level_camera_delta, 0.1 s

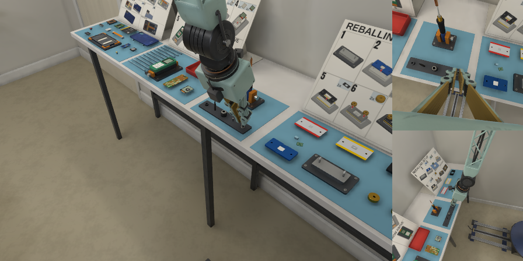R 104 586 721, 28 91 30, 74 0 -67, 8. Base. Camera 640, -4 66 75, 100 6 0

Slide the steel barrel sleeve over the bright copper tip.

R500487500500500500492 B500500500
